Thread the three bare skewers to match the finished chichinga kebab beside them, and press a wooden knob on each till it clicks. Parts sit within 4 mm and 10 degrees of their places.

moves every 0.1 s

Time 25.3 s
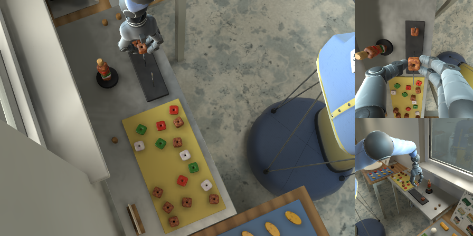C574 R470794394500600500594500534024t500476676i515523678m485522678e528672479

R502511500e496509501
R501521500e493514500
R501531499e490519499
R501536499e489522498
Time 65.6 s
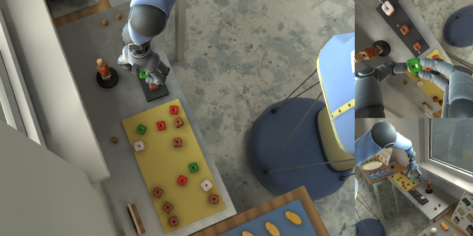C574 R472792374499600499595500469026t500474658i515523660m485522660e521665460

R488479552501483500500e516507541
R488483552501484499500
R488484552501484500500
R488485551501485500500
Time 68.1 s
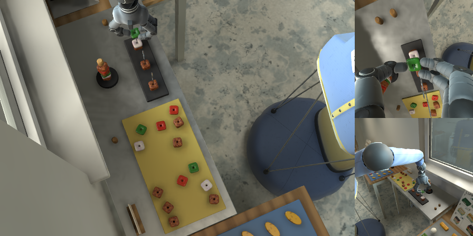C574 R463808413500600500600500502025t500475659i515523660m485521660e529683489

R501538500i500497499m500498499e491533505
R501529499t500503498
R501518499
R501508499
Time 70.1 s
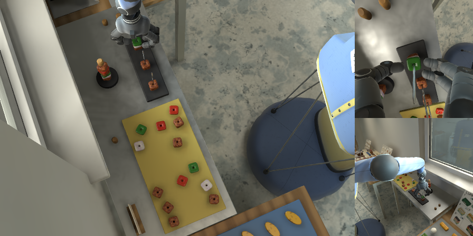C574 R462821413500600500600500502041t500467658i515531660m485530660e526693490

R501461500e507483501
R501453499e509478501
R502458495e506481498
R502467488
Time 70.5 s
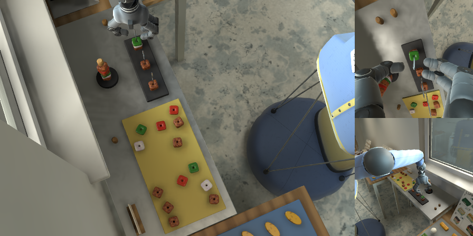C574 R462806413499600500600501502041t500467658i515531660m485530660e530684491

R502474473501499499500
R502478458501497500500
R503484447500496500500e482489465
R504491444500495500500e480492461
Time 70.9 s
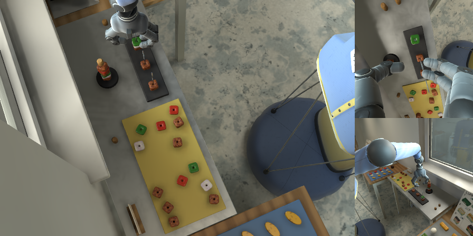C574 R463795397500600500600500505041t500467658i515531660m485530660e525678480

R504497444500495500500e479496459
R504502444500494500500e479500459
R503505443499494500500e479503458
R503507443499495500500e479507457
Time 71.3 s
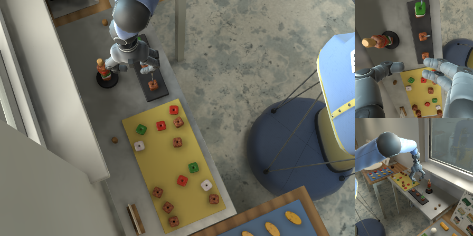C574 R464796373500600500599500513041t500467658i515531660m485530660e517676462

R504510443499495500500e481507457
R504513445500495500500
R504515445500495501500
R504518446499495501500
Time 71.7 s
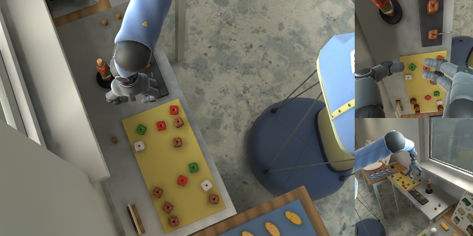C574 R465802350500600501598500521041t500467658i515531660m485530660e509679441

R504522448499494500500
R503526450499494500500e487518455
R503531454499495501500
R504533460499496501500
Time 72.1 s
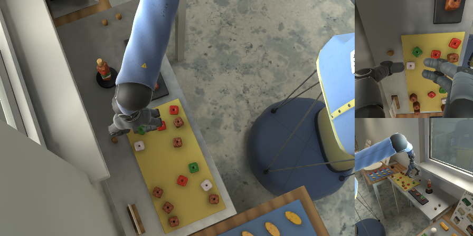C574 R466813329500600501596499529041t500467658i515531660m485530660e504687422

R503530471
R502524482
R501513493
hold
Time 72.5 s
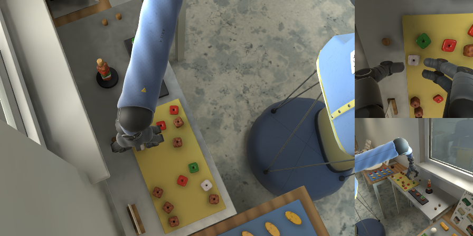C574 R467824320500600500595500530041t500467658i515531660m485530660e501694413

hold
hold
R501508499
R500516499
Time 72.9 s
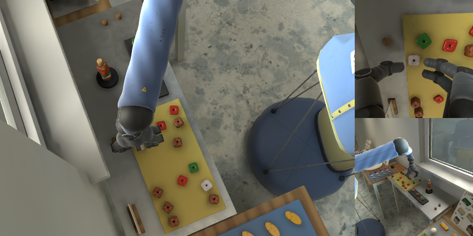C574 R467825320500600500595500530041t500467658i515531660m485530660e501695414

R500520499
R501518499
R502513499e498508495
R502508500
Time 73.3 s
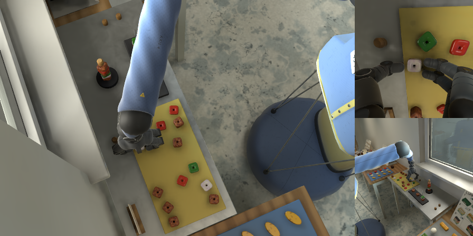C574 R467833320500600500595500530041t500467658i515531660m485530660e500700412

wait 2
Rt500501500m500501501
Ri500500501
Rt500505500i500497501m500497501
Rt500505500i500496501m500496501
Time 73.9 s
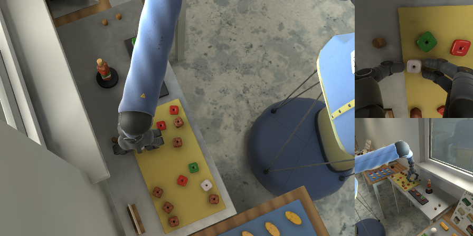C574 R467834320500600500595500530038t500469658i515530659m485530659e500700412

Ri500496501
Rt500503501i500496501m500496501
Ri500495500m500495500
Rt500502500
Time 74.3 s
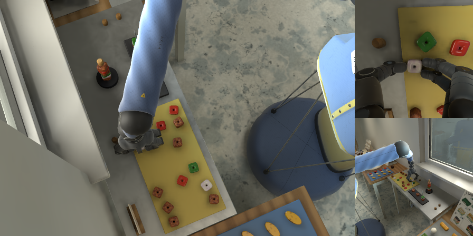C574 R467833320500600500595500530030t500474659i515527660m485526660e500700412

R500502499t500499500i500495500m500495500
Ri500499500m500499500
Rt500501499i500498500
hold
Rt500503499i500498500m500498500
hold
R500500499
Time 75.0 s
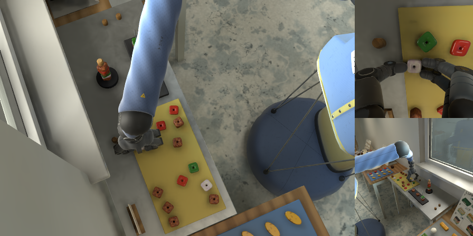C574 R467833320500600500595500530028t500474658i515526659m485525659e500700412

R500496499i500497500
R501489500
R502478501m500497499
R502469504i500497499
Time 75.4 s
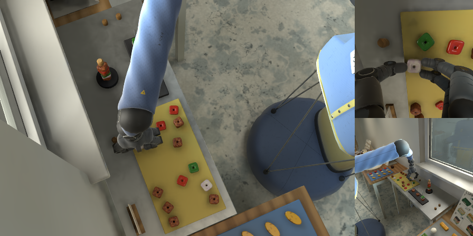C574 R467828320500600499595500530028t500474658i515525660m485524660e500697413

R502462513
R502459524501499500500
R502460533e510474531
R503463538e512475536
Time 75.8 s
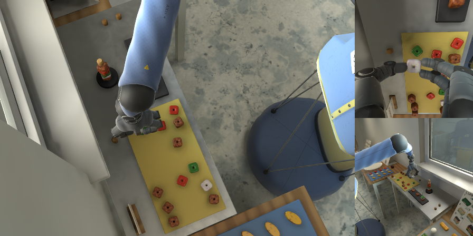C574 R467811332499600500595501531028t500474658i515525660m485524660e504686424

R503466542500498499500e513479539
R503468544e514482541
R503471545501498499500e515483541
R504473547
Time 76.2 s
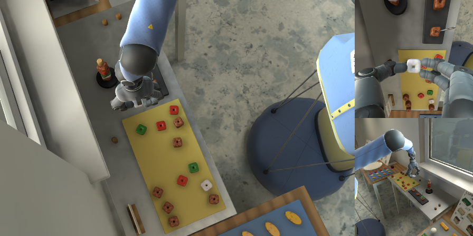C574 R468798351499600499594501534028t500474658i515525660m485524660e510677442

R504475548501499500500
R504477549501498500500
R504479550e520491541
R503481549501499499500e521491539
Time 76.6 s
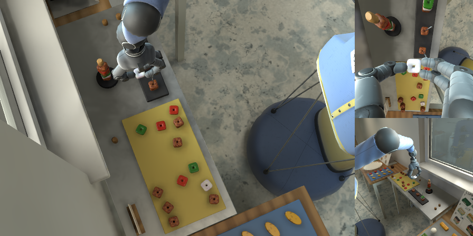C574 R470790370499600500593501536028t500474658i515525660m485524660e519672462

R503484549501499499500e521494538
R504488547
R503491537501499500500
R502495525
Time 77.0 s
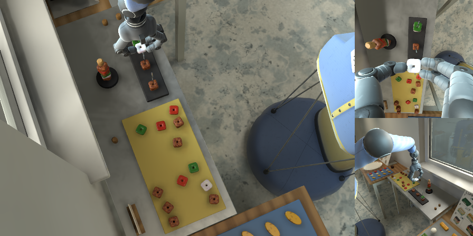C574 R470785389500600499593501537028t500474658i515525660m485524660e527670477

R502497514
R502498507
R501499503
R501499501
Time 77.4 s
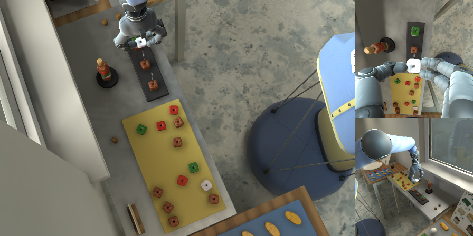C574 R471785394500600500593500537028t500474658i515525660m485524660e529671481

hold
hold
R501509499500501500500
R501520499
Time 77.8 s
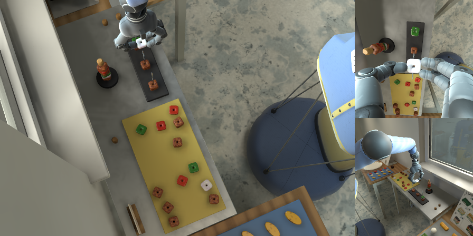C574 R471787394500600500593500537028t500474658i515525660m485524660e529671481

R501529500500501500500e492515500
R501530499
R501522499
R502513499
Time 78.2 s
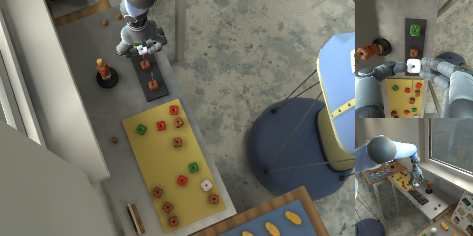C574 R470799394500600500593500536028t500474658i515525660m485524660e526677480

R502510499
R501514499
R501525500
R501535500e491520498
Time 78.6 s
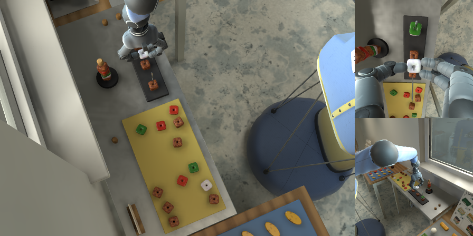C574 R471809394500600500593500536028t500474658i515525660m485524660e524682480

R501540499e490521497
R501538499e490523498
R502530499e492520499
R502521499e495514500
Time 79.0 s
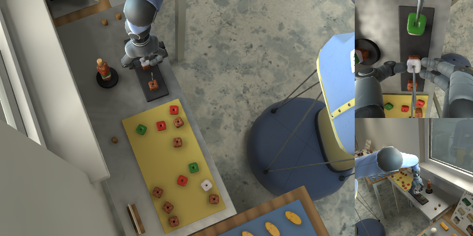C574 R470824394500600500593500536028t500474658i515525660m485524660e519690478

R501509499
hold
R501498499
hold
Rt500501500
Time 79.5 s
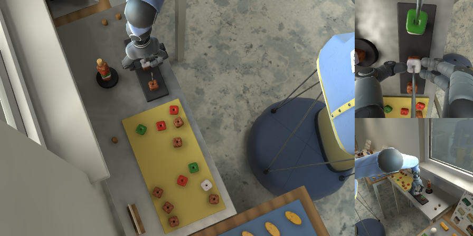C574 R471826394500600500593500536028t500474658i515525660m485524660e519691478

Ri500499500m500499500
Rt500499500i500501500m500501500
Rt500498500i500503500m500503500
Rt500496500i500504500m500504500
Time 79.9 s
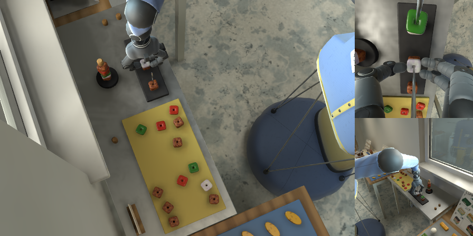C574 R470826394500600500593500536029t500473659i515525660m485524660e519691478

Rt500496500i500505500m500505500
Rm500504500
Rt500498500m500503500
hold
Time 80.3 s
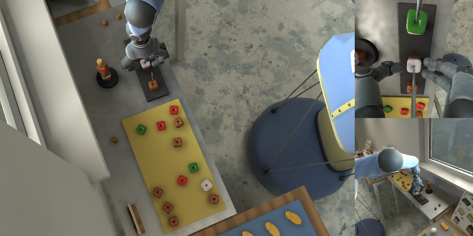C574 R470826394500600500593500536039t500469659i515531660m485530660e519691478

hold
R501497499
R501487499
R501475499
R501460499
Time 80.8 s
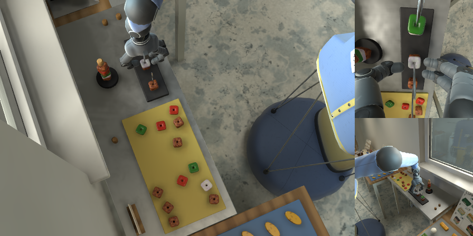C574 R470819394500600500593500536040t500468659i515531660m485530660e520689479

R502453499e511477504
R502458499
R503470496
R508482484
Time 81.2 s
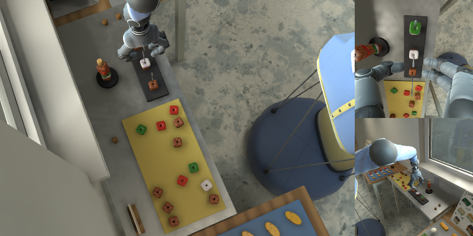C574 R471803393499600500593501536040t500468659i515531660m485530660e524680480

R514490470500499500500
R521496458500498500500e487496473
R525499450500497500500e485495468
R527502448500496500500e483498464
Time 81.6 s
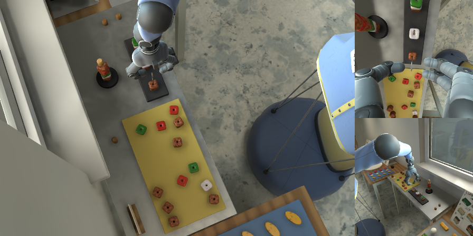C574 R480802375499600500592501539040t500468659i515531660m485530660e520677470

R527504449500495499500e483501464
R526504450500495499500e484502464
R526506449500495500500e484504461
R526507449499495500500e485505460
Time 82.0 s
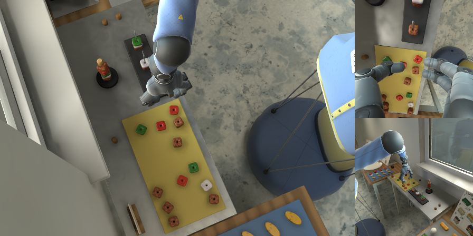C574 R490805356499600501589500545040t500468659i515531660m485530660e513677452

R526507449499495500500e486505458
R526507449499495500500e487506457
R527508449499496500500e488508455
R526509450500496500500e489509454
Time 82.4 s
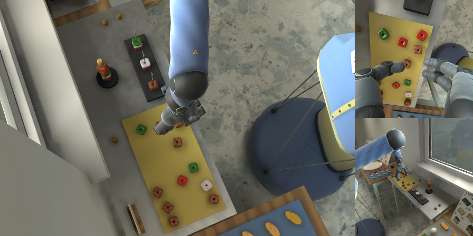C574 R501808335499600500586500551040t500468659i515531660m485530660e508678432

R526509450500495500500e491509453
R526511450499495500500e493510452
R526511449499495500500e494511452
R526511450499495500500e496512451
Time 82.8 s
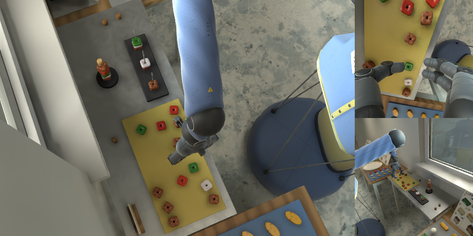C574 R511813313499600500582500557040t500468659i515531660m485530660e505681410

R526513451499495500500e498514451
R525515452499496500500e500516451
R523516454500497500500e501517452
R519516464e501516462
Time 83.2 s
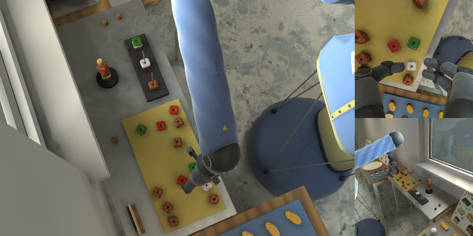C574 R522821291500600501578499562040t500468659i515531660m485530660e505687388

R513513475e500514476
R507507488e499510490
R503502496499500500500e499504498
hold
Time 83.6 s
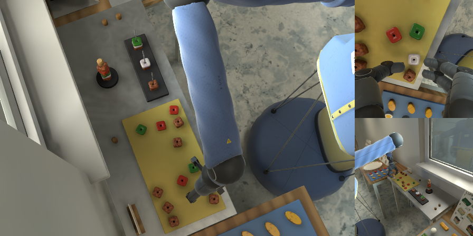C574 R525824286500600500578500562040t500468659i515531660m485530660e506690381

hold
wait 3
R501499500
hold
hold
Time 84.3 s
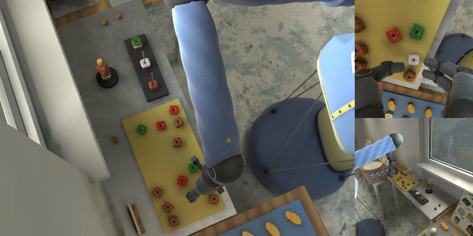C574 R525824287500600500578500562040t500468659i515531660m485530660e506690381

hold
R500508500
R500517500
R500521500
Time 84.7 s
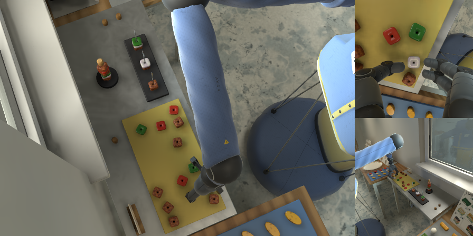C574 R524828287500600500578500562040t500468659i515531660m485530660e505693381

R500518499
R501514499
R501508499
hold
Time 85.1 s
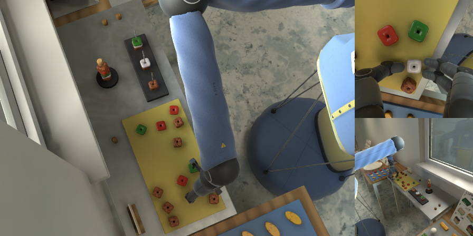C574 R524833287500600500578500562040t500468658i515530659m485530659e504697379

hold
Rt500506500i500496500m500496500
Rm500496501
hold
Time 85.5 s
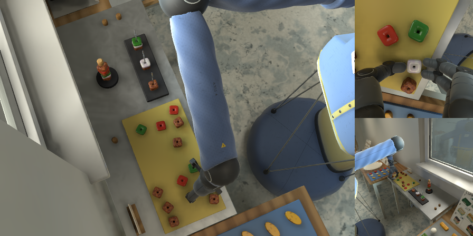C574 R524834287500600500578500562033t500472658i515528659m485528659e504697379

R501502500i500496501m500496501
Ri500496501m500496501
Rt500502501i500496501m500496501
R500502499t500498500i500500501m500495500
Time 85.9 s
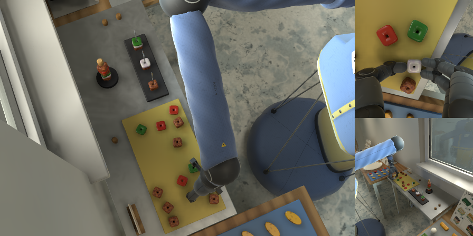C574 R525833287500600500578500562030t500474659i515526660m485526660e504697380

Ri500501500m500495500
Rt500499500i500499500m500499500
Rt500502500i500498500
Rt500503499i500497500m500499500
Rt500503499
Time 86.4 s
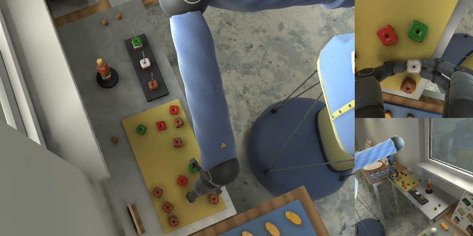C574 R524834287500600500578500562030t500473658i515525660m485525660e504697380

hold
Rm500498500
R500499499
R500493499
R500485500
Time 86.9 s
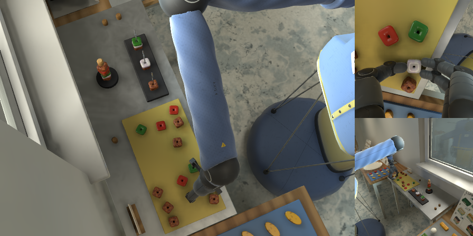C574 R524833287500600500578500562028t500474658i515525660m485524660e504697380

R500476501i500497499m500498499
R497469508t500503499e503478514
R492464518500501500500e503474524
R486463528500503500500
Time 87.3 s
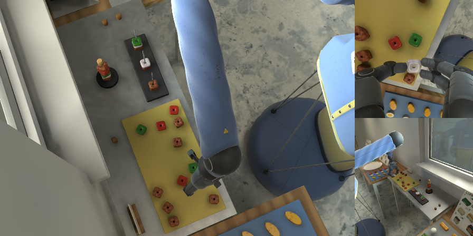C574 R521819292499600500579501561028t500474658i515524660m485524660e505687386

R483466535500504500500
R480469539501504500500
R480472540501505499500
R479474541501505499500e505484546
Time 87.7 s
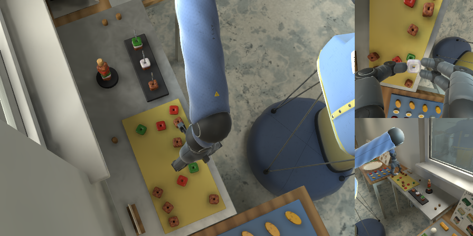C574 R513806309500600499583500556028t500474658i515524660m485524660e506679406

R479476542501505500500e507484545
R479477542501505500500e508486544
R478478543501505500500
R478480544501505500500
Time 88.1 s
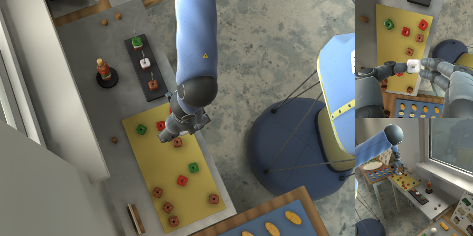C574 R503797328500600500587500550028t500474658i515524660m485524660e509672426

R477482544501505500500
R477482545501505500500e512493543
R477484545501505500500e513494541
R477484546501505500500e513496541
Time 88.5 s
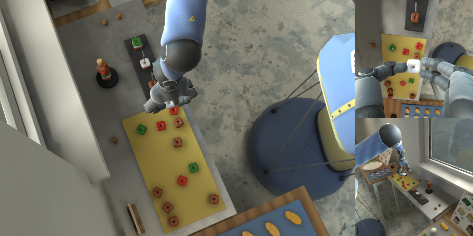C574 R494791345500600500590500544028t500474658i515524660m485524660e515669446

R477486546501505500500e513499539
R477488545501504501500e513500536
R478491544501503501500e513501533
R481493538501503500500e511502527
